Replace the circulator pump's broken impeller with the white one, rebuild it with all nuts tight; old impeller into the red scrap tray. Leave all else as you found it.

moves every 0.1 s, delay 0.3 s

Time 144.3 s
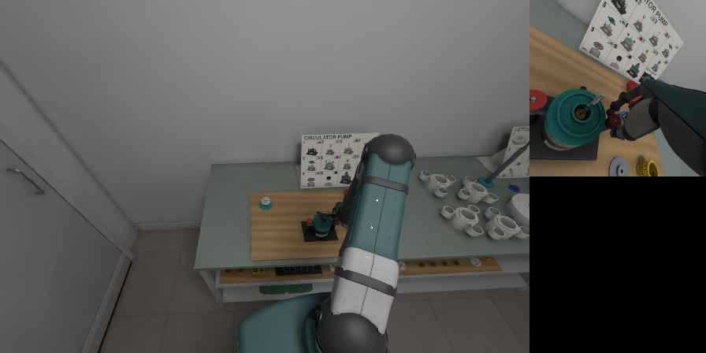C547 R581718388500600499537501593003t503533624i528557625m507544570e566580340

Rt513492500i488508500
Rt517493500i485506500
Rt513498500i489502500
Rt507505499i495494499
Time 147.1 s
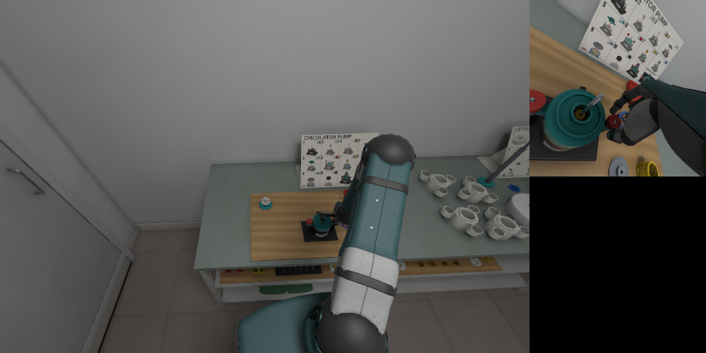C547 R581718388500600499537501593013t506527624i525566626m507544571e566580340

R501497499
Ri498500500
Ri499500500
hold
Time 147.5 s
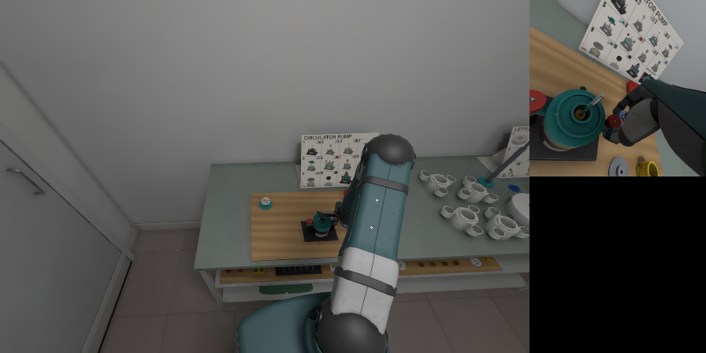C547 R581718388500600499537501593018t515524624i517570626m506544574e566580339

hold
Rt500505500i500494500
hold
Rt500505500i500494500
Rt500505500i500496500
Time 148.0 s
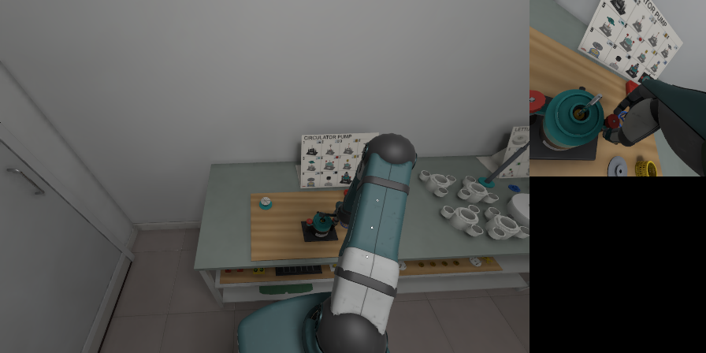C547 R581717388500600499537501593018t515524624i515570626m506544574e566579339

Rt501504499i501494498
Rt501509497i501489496m500500497
Rt501515495i502483494
Rm500500497
Rm500500497
Rm500500497
Rm500500497
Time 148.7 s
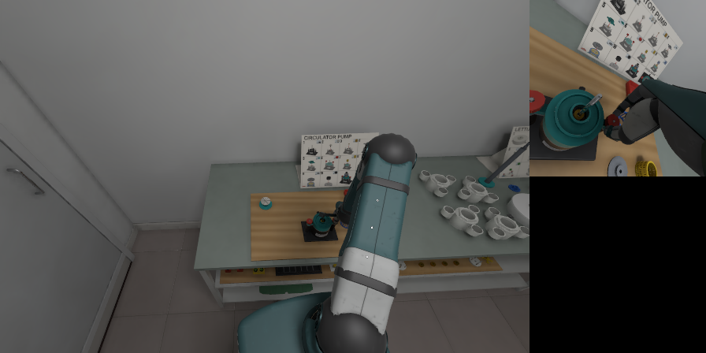C547 R581717388500600499537501593010t515529624i515564625m506544572e566579339

Rm500500497
hold
Rt501511497i502489497m500500502
Rt500498500i500502500m500500504
Rt500495500i500505500m500500504
Rm500500503
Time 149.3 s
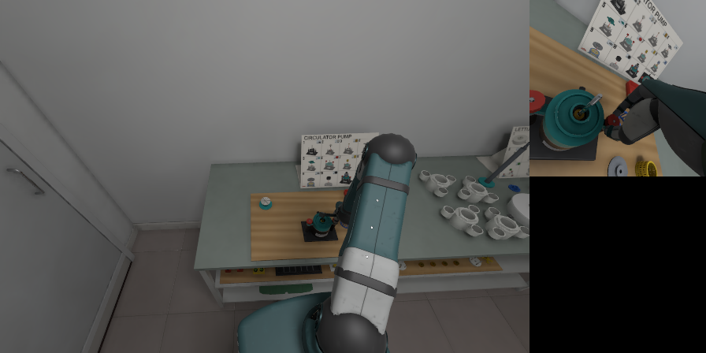C547 R581717388500600499537501593010t515529624i515564625m506544567e566579339

Rm500501503
hold
Rt500501500i500499500m500501502
Rt500506499i500494499m500500502
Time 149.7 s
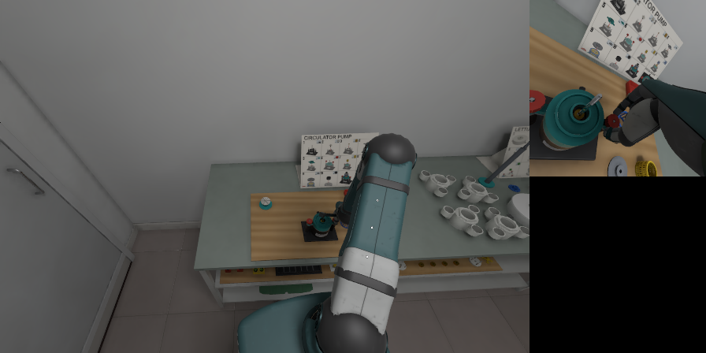C547 R581717388500600499537501593017t515525624i515568625m506544572e566579339

Rt501514497i501486497
Rt502520495i503481495
Rt498518496i503481495
Rm500500501
Rt497518495i503482494
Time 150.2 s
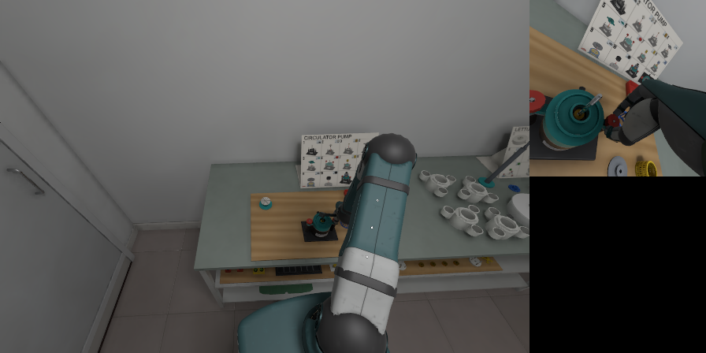C547 R581717388500600499537501593011t515529623i515564625m506544575e566579339

Rt498519494i504481493
Rt499520494i504481493
Rt500521495i503481493
R500500500t502521496i502481494
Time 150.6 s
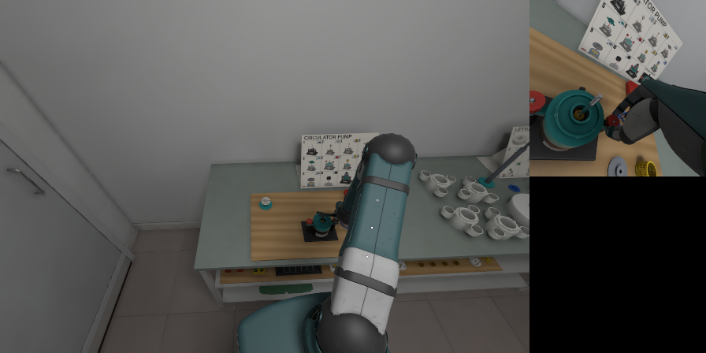C547 R581717388500600499537500593009t512530624i517564625m506544576e566579339

Rt503521496i501481494
Rt505521496i499481494
Rt497503500i503498500
Rt496499500i503501500
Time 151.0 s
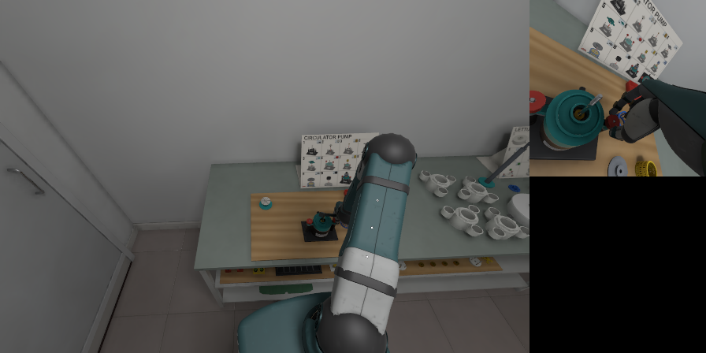C547 R581717388500600499537500593005t505532624i524561625m506544576e566579339

Rt496498500i503503500
Rt500496500i501504500
Rt506493500i495507500
Rt512492500i488508500
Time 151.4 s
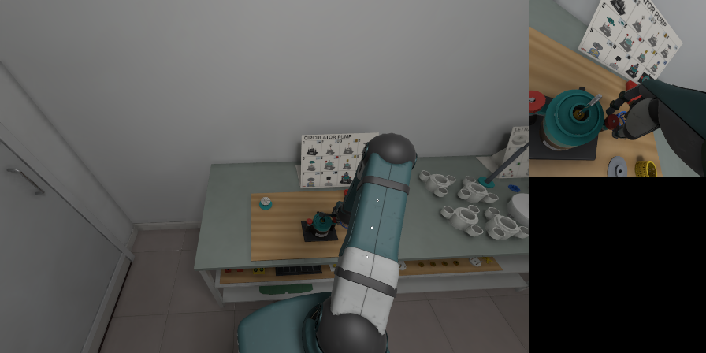C547 R581717388500600499537500593003t499534624i529559625m506544576e566579339

Rt514494500i486506500
Rt510499499i490500499
Rt506509498i496490498
Rt504517496i501482496
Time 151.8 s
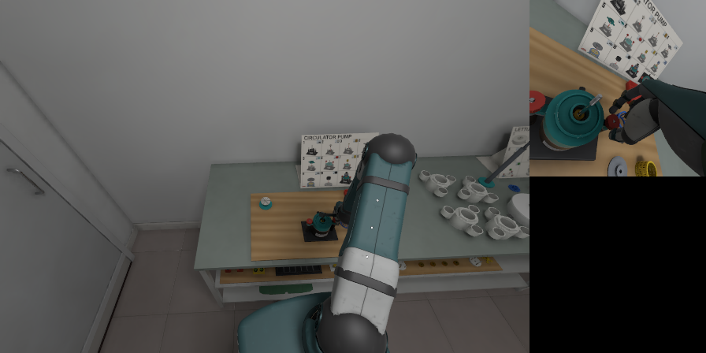C547 R581717388500600499537501593014t507527624i522567625m506544576e566579339

Rt502519495i502481495
Rt498518495i503482494
Ri504482494m499501501
Rt498519495
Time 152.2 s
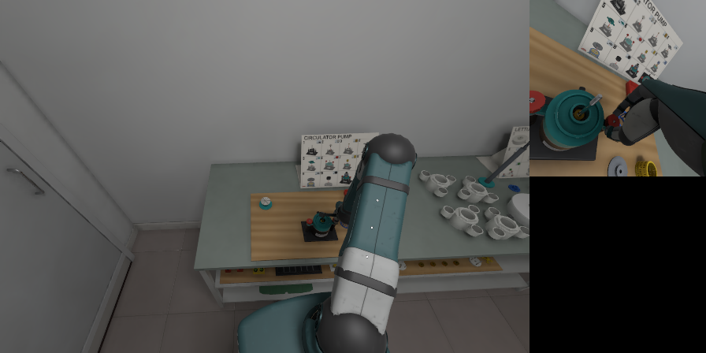C547 R581717388500600499537500593010t514529623i515564625m506544576e566579339

Rt499520495i504481494
Rt501520495
Rt502521496i502481494
Rt503521496i500481494
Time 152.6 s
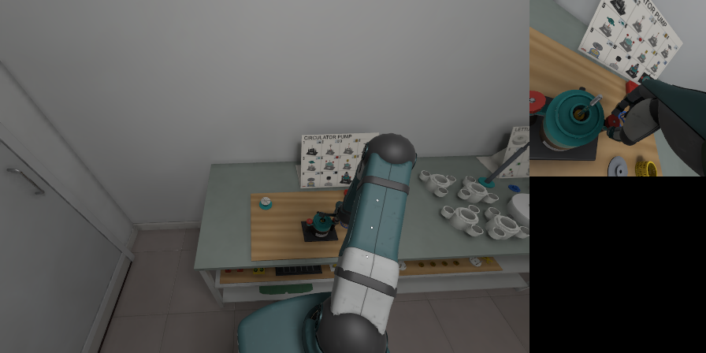C547 R581717388500600500537500593009t510530624i518563625m506545577e566579339

Ri499481494
Rt506520496
Rt497501500i504499499
Rt496498500i506502499
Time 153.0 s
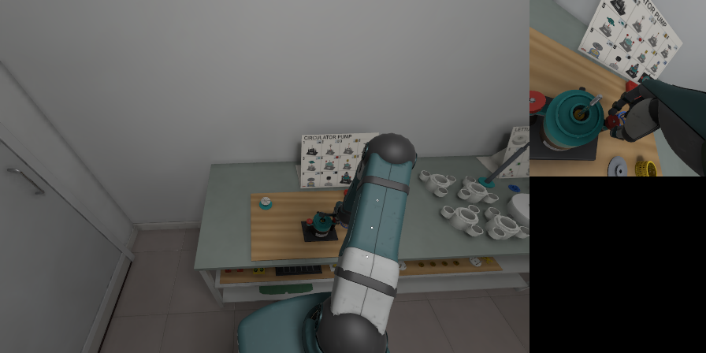C547 R581717388500600500537500593005t503533624i525560626m505545577e566579339

Rt498497500i504503500
Rt503494500i498506500
Rt509492500i490508500
Rt514493500i486507500
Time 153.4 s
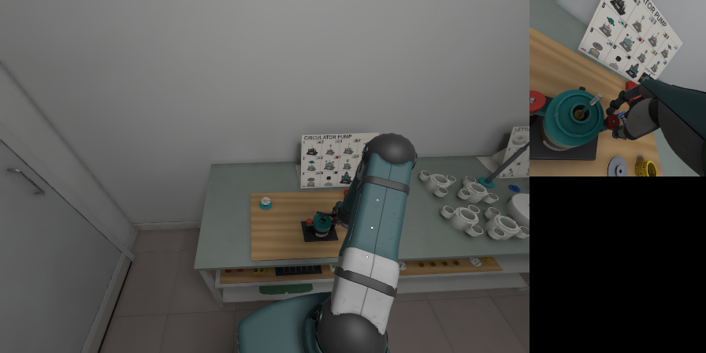C547 R581717388500600499537501593004t499534624i530559625m505545577e566579339

Rt512497500i488503500
Rt508505499i494494499
Rt504514497i499485497
Rt503519495i502481495
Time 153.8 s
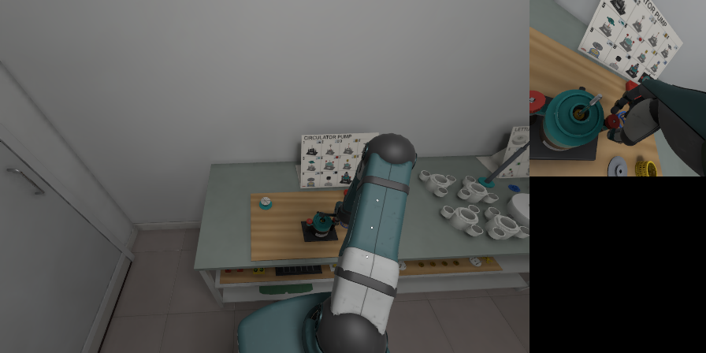C547 R581717388500600499537501593016t510526624i520568625m505545577e566579339

Rt498518495i503481494
Rt498518495
Rt498519495
Rt499519495i503481494
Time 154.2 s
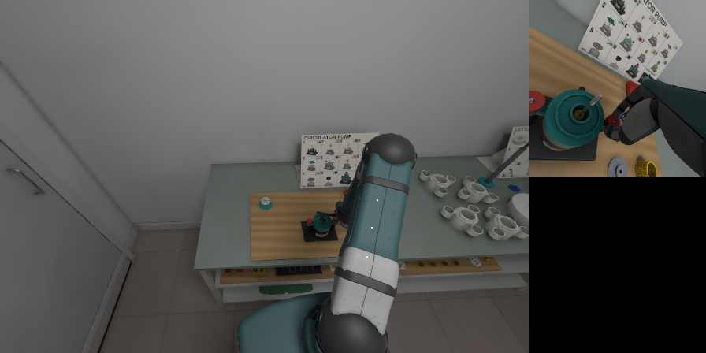C547 R581717388500600499537500593011t514529624i516564625m506545577e566579339

Rt500520495i504481494
Rt501521495
Rt502522495i501481493
Rt504521496i499481494
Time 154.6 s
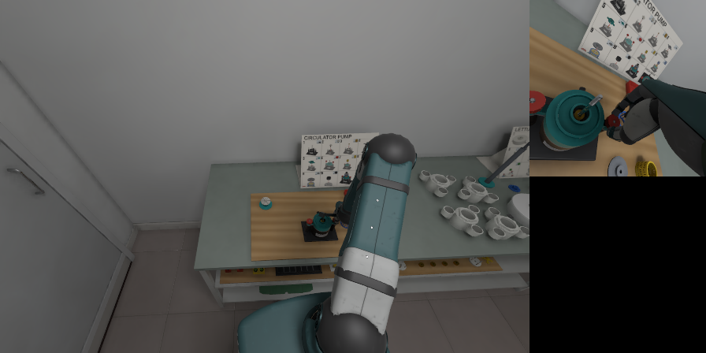C547 R581717388500600500537500593009t509530624i518563625m505545577e566579339

hold
Rt497502500i504498500
Rt496499500i504501500
Rt496498500i504503500
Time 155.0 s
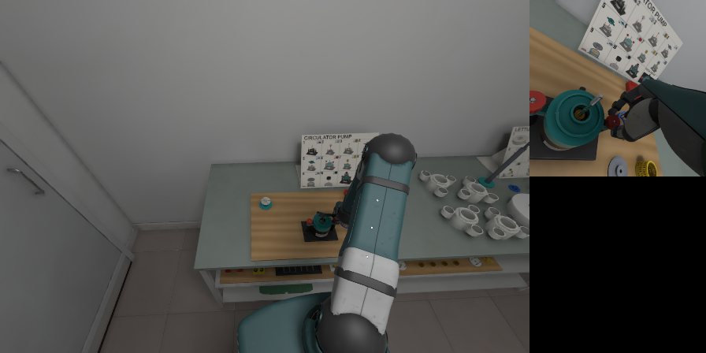C547 R581717388500600499537500593003t502534624i526559625m505545577e566579339

Rt501496500i500505500
Rt508493500i494507500
Rt514492500i488507500
Rt514494500i487505500
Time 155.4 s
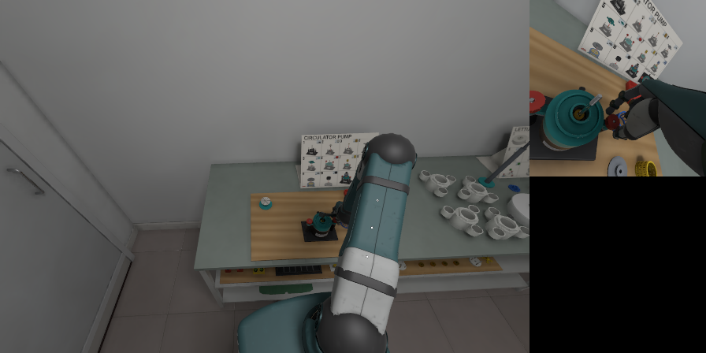C547 R581717388500600499537500593005t498533624i530560625m505545577e566579339

Rt509501499i491498499
Rt505511498i497489498
Rt503518496i501482495
Rt498519495i502481494
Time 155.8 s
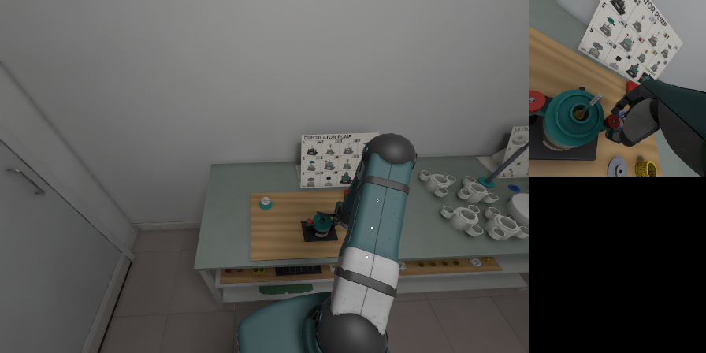C547 R581717388500600499537501593016t512526624i518568625m505545577e566579339

Ri503481494
Rt498518495
Rt499519495i504481494
Rt499520495
Rt500521495i503481493
